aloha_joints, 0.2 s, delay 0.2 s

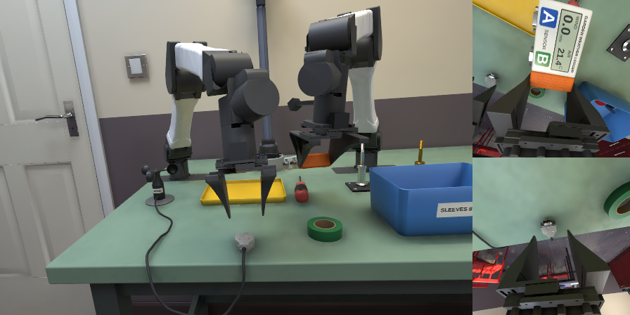R joints 31 41 62 60 97 27, 472 -56 56, 30 4 -95, -5 100 3, 57. L joints 29 24 79 77 86 44, 344 90 109, -3 -7 -100, -26 96 -6, 66. Camera 945 -21 264, -97 -9 -22, -8 99 -7
[0.514, 0.420, 1.374, 1.340, 1.496, 0.774, 0.88, 0.533, 0.723, 1.089, 1.043, 1.685, 0.471, 0.76]

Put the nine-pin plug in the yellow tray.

[0.514, 0.420, 1.374, 1.340, 1.496, 0.774, 0.81, 0.536, 0.729, 1.088, 1.031, 1.688, 0.468, 0.76]
